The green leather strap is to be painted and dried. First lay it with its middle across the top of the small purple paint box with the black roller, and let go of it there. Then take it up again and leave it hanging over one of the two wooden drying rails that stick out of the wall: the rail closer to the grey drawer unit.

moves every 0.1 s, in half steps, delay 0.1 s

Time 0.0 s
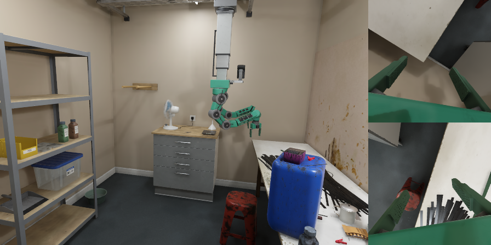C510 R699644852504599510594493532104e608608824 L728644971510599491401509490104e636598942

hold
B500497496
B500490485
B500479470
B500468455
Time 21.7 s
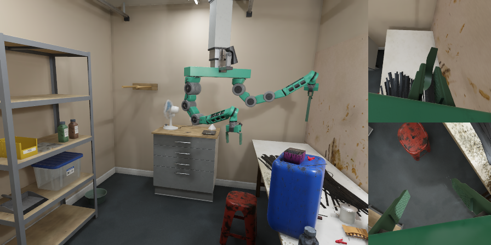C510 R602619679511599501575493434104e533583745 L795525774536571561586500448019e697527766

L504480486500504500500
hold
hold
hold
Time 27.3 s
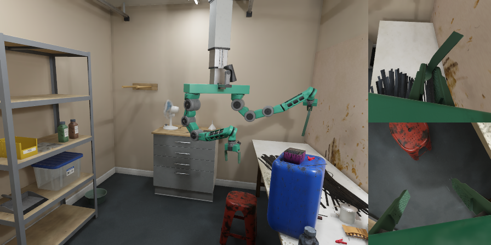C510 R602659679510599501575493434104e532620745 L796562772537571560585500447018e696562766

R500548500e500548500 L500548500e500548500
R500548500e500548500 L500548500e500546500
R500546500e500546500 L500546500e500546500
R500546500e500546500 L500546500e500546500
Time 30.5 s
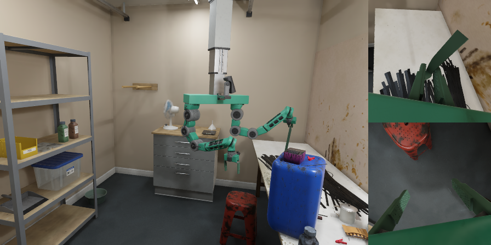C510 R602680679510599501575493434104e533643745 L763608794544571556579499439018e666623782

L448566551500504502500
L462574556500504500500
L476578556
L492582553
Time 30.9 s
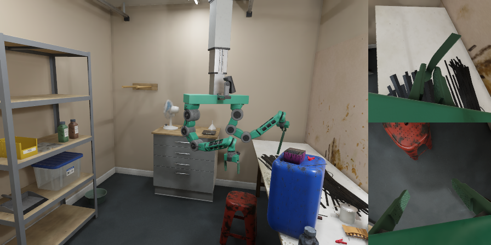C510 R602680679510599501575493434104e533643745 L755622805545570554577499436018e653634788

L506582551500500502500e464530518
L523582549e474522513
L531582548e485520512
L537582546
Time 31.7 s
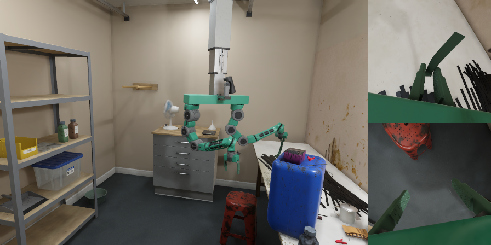C510 R602680679511599501575493434104e533644745 L766653823544571554577500437018e649642792

L541578547
L541578547
L541576549
L541574547
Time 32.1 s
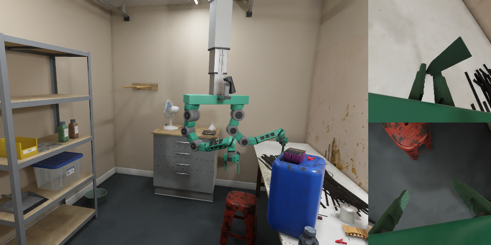C510 R602680679511599501575493434104e533644745 L773668832545571554577500436018e653644794

L541572547
L538564542
L534554540
L530542536
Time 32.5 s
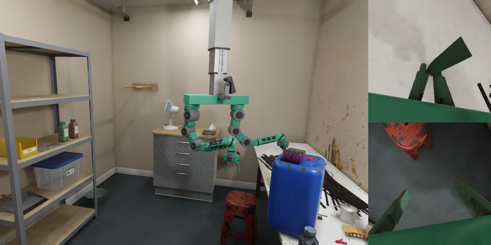C510 R602680679511599501575493434104e533644745 L780680841545571554577500436018e658644796

L527534529
L522526523
L516518516500500500526
L507510509
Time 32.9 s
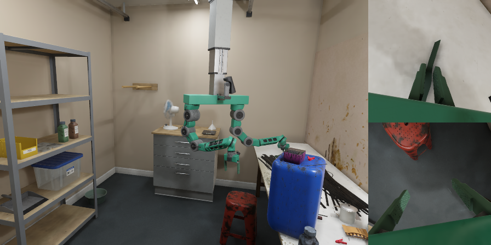C510 R602680679511599501575493434104e533644745 L785686846545571554577500436018e662644797

hold
hold
hold
hold
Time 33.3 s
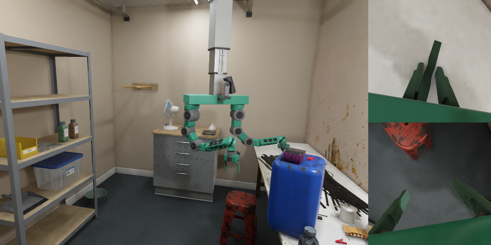C510 R602680679511599501575493434104e533644745 L785686846545571554577500436032e663644798

hold
hold
L500498500
L500490500
L500480498
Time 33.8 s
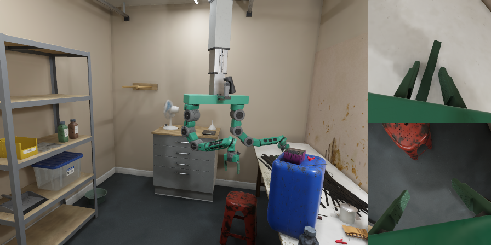C510 R602680679510599501575493434104e533644745 L785686846545571554577500436044e663644798

L498478498
L498480498
hold
hold
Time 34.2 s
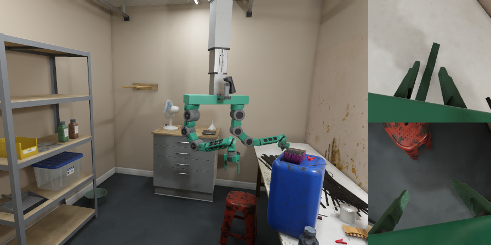C510 R602680679510599501575493434104e533644745 L785682846545571554577500436044e663643798

hold
L500500500500502500491
L498502496500504500500
L497506494500508500500
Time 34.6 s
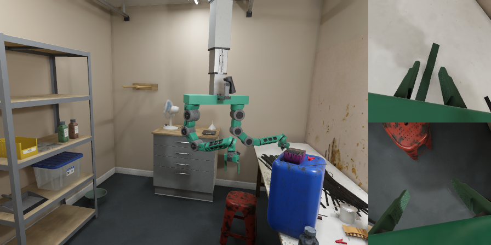C510 R602680679511599501575493434104e533644745 L785682846546571554576500436044e663643798

L495510491500510500500
L495510491500512500500
L497508492502512498500
L499510494
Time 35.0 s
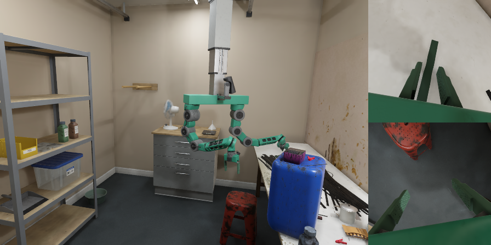C510 R602680679510599501575493434104e533644745 L784684844550571550571500430035e659645797

L498512498500504500500
L500512500
L500512500
L500512500
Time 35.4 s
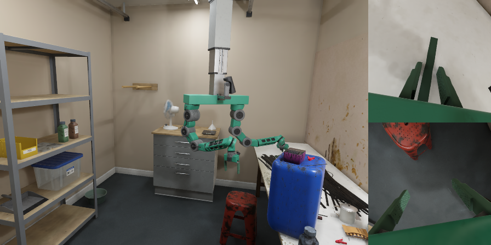C510 R602680679511599501575493434104e533644745 L784686843551571550570500429035e658645797

L500512500
L500512500
L500512500
L500500500
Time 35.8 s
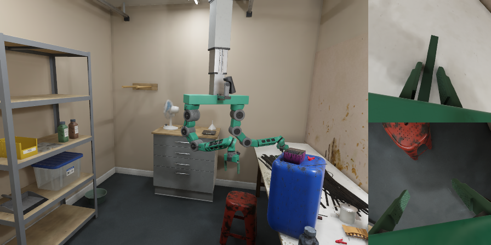C510 R602680679511599501575493434104e533644745 L784687843551570550570500429034e658645797

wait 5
L500504500
L500506500500500500482
hold
hold
hold
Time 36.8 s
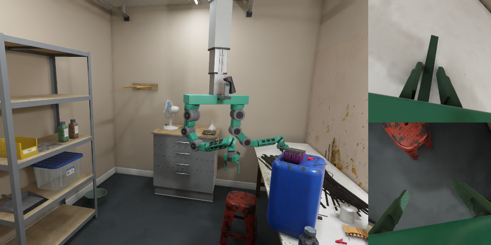C510 R602680679511599501575493434104e533644745 L784687843551570550570500429034e658645797

hold
hold
hold
hold
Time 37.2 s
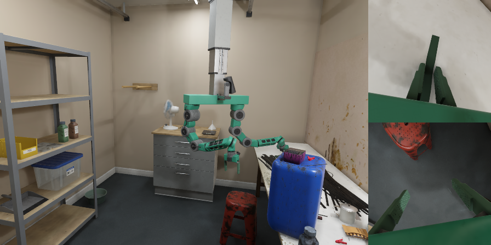C510 R602680679511599501575493434104e533644745 L784688843551571549570500429019e658645797

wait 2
R500498500 L498500502
R498492500e500492500 L498494502e500492500
R498480500e500480500 L498484502e500480500
R500470500e500468500 L500468500e500468500
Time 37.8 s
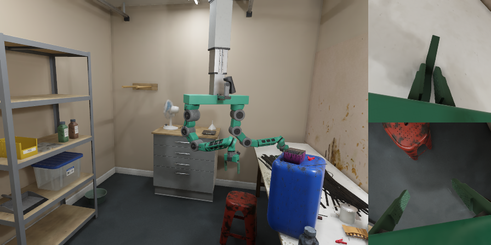C510 R602679679511599501575493434104e533643744 L783688843551571549570500429019e658645797

R502460500e500460500 L502458500e500460500
R502452500e500454500 L502448500e500456500
R500442500e500450498 L502442500e500452500
R498442500e500450498 L500442500e500450500
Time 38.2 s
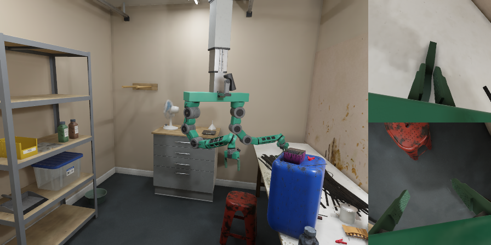C510 R602670679511599501575492434104e533634744 L783679843551571550570500429019e658636797

R500448500e500452500 L500448500e500450500
R500454500e500452500 L500454500e500452500
R500454500e500452500 L500454500e500452500
R500452500e500452500 L500452500e500452500
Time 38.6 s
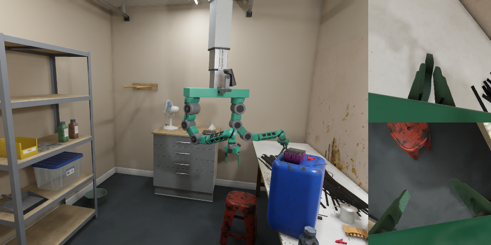C510 R602660679511599501575493434104e533624744 L783669843551571550570500429019e658627797

R500452500e500452500 L500450500e500452500
R500454500e500452500 L500452500e500452500
R500454500e500452500 L500452500e500452500
R500452500e500452500 L500450500e500452500
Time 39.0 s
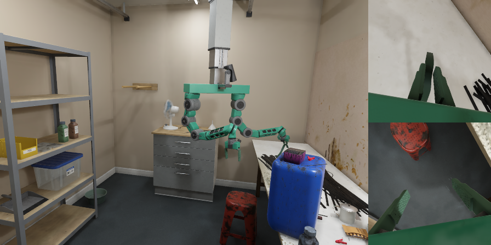C510 R602651679511599501575493434104e533615744 L783660843551571550570500429019e658617797

R500452500e500452500 L500452500e500452500
R500452500e500452500 L500454500e500452500
R500452500e500452500 L500454500e500452500
R500450500e500452500 L500450500e500452500
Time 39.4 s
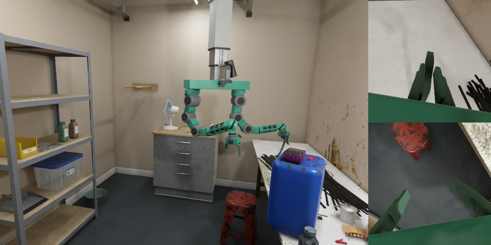C510 R602642679510599501575493434104e533606744 L783651843551571550570500429019e658608797

R500454500e500452500 L500452500e500452500
R500452500e500452500 L500452500e500452500
R500454500e500452500 L500456500e500452500
R500452500e500452500 L500452500e500452500
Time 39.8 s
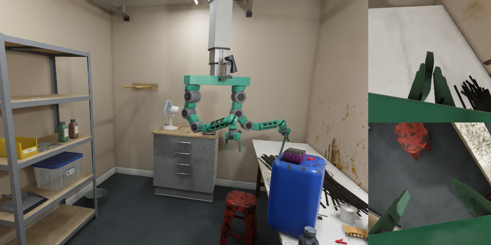C510 R602633679510599501575493434104e533597744 L783641843551571550570500429019e658599797

R500454500e500452500 L500452500e500452500
R500454500e500452500 L500452500e500452500
R500456500e500454502 L500456500e500452500
R500462500e498456502 L500464500e500454500
